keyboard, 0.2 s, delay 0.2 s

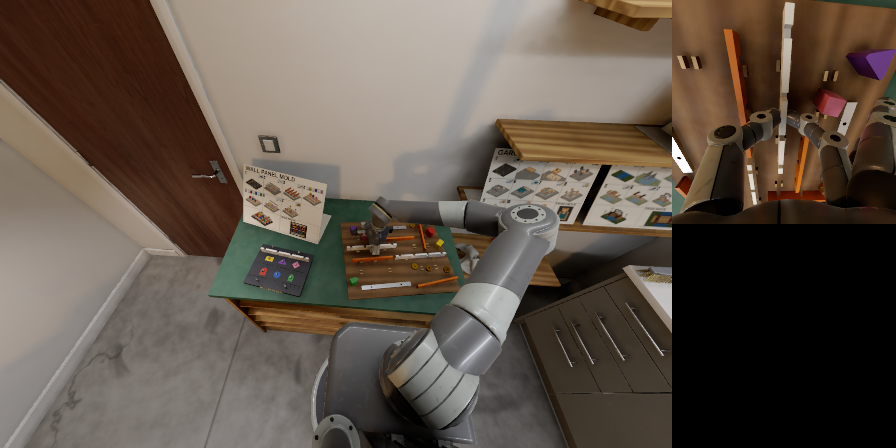R 166 881 550, -1 100 10, -7 -10 99, 1, tips 0 -15 175, 30 118 163, 0 10 178, -30 118 163. Base. Camera 1790, 0 79 61, 100 0 0

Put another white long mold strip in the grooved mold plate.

> a34 r10 s18 x1 index 0 -1 1 ring 0 -1 1
